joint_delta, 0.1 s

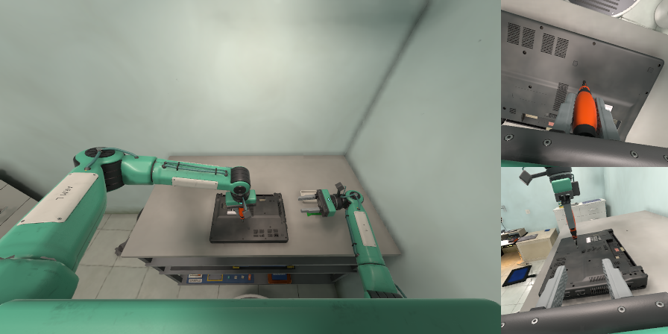R joints 10 18 6 79 -81 99 -90, 526 -228 118, -1 99 -12, 100 1 0, 50. L joints 77 23 -104 105 73 -74 91, 487 34 124, 0 0 -100, -10 99 0, 26. Torso joints 767. Base. Head 0 46. Camera 136 -1 759, 69 0 -72, 0 -100 0

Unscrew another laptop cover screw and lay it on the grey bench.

R500500500498499500498500 L520495475497514521206474 T501 B500500500
